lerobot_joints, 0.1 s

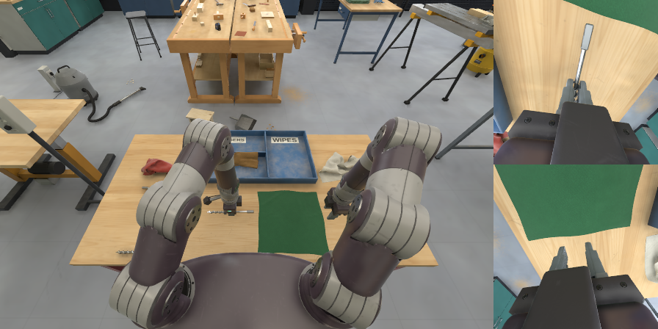R joints 28 35 28 106 1 10 -120, 357 -346 910, 1 0 -100, 100 1 1, 36. L joints -21 51 15 109 -4 6 -64, 380 66 867, -1 1 -100, -100 -2 1, 12. Torso joints 800. Base. Head 0 52. Camera 19 -2 1669, 61 0 -79, 0 -100 0
{"right_j1.pos": 28.1, "right_j2.pos": 35.2, "right_j3.pos": 27.8, "right_j4.pos": 106.4, "right_j5.pos": 1.2, "right_j6.pos": 10.1, "right_j7.pos": -119.7, "right_grip.pos": 39, "left_j1.pos": -21.2, "left_j2.pos": 51.0, "left_j3.pos": 14.6, "left_j4.pos": 108.9, "left_j5.pos": -3.8, "left_j6.pos": 6.0, "left_j7.pos": -64.1, "left_grip.pos": 12, "t1.pos": 800.4, "forward.pos": 0.0, "left.pos": 0.0, "turn_left.pos": 0.0, "pan.pos": 0.0, "tilt.pos": 52.1}

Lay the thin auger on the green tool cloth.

{"right_j1.pos": 28.1, "right_j2.pos": 35.2, "right_j3.pos": 27.7, "right_j4.pos": 106.4, "right_j5.pos": 1.4, "right_j6.pos": 10.2, "right_j7.pos": -119.9, "right_grip.pos": 39, "left_j1.pos": -28.0, "left_j2.pos": 53.9, "left_j3.pos": 12.2, "left_j4.pos": 102.6, "left_j5.pos": 0.2, "left_j6.pos": 11.2, "left_j7.pos": -61.8, "left_grip.pos": 0, "t1.pos": 800.4, "forward.pos": 0.0, "left.pos": 0.0, "turn_left.pos": 0.0, "pan.pos": 0.0, "tilt.pos": 52.1}
